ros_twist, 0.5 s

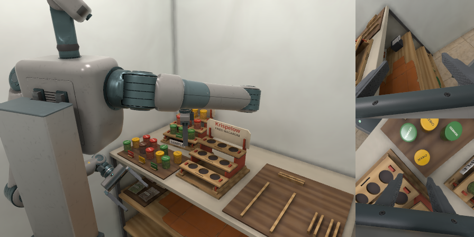R 517 -218 1036, 0 0 -100, 94 33 0, 58. L 209 -79 869, -15 -88 -44, -78 38 -50, 128. Base. Camera -537 -611 1629, 85 35 -38, 37 -93 -2

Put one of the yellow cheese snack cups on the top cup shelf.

right_twist: {linear: {x: 0.002, y: 0.069, z: -0.068}, angular: {x: 0.00, y: 0.00, z: 0.23}}
right_gripper: {position: 0.058}
left_twist: {linear: {x: 0.000, y: 0.001, z: 0.000}, angular: {x: 0.00, y: 0.00, z: 0.00}}
left_gripper: {position: 0.128}
cmd_vel: {linear: {x: 0.000, y: 0.000}, angular: {z: 0.000}}
